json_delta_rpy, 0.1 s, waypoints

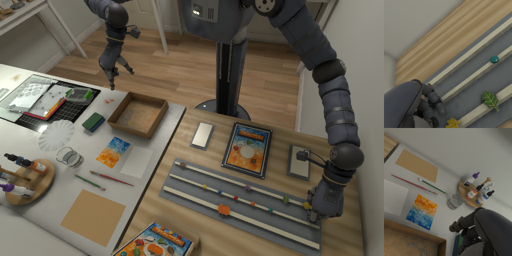R 481 -166 242, 0 0 -100, 100 0 0, 65, tips 15 -8 124, 15 99 126, 6 44 74, -10 40 66, -21 39 59. L 440 633 13, 2 1 -100, -96 -28 -2, 16, tips 17 -25 106, 17 -69 107, 6 -43 74, -10 -40 66, -22 -39 59. Base. Camera 726 445 705, -39 -41 -83, -60 79 -11

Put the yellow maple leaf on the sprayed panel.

{"right": {"position": {"x": -0.2, "y": -0.2, "z": 0.0}, "rotation": {"roll": 0.3, "pitch": -0.3, "yaw": 0.0}, "thumb": {"thumb_x": -0.2, "thumb_y": 0.7, "thumb_z": 0.3}, "index": {"index_x": -0.3, "index_y": 3.7, "index_z": -1.4}, "middle": {"middle_x": 0.0, "middle_y": 0.0, "middle_z": -0.8}, "ring": {"ring_x": -0.1, "ring_y": 0.1, "ring_z": -0.6}, "little": {"little_x": 0.3, "little_y": 0.0, "little_z": 0.1}}, "left": {"position": {"x": -0.1, "y": -0.5, "z": -4.4}, "rotation": {"roll": 0.1, "pitch": -0.1, "yaw": 0.1}, "thumb": {"thumb_x": 0.0, "thumb_y": -0.1, "thumb_z": 0.0}, "index": {"index_x": -0.1, "index_y": -0.3, "index_z": 0.5}, "middle": {"middle_x": 0.0, "middle_y": 0.0, "middle_z": -0.1}, "ring": {"ring_x": 0.0, "ring_y": 0.0, "ring_z": -0.2}, "little": {"little_x": 0.2, "little_y": 0.9, "little_z": 0.0}}}
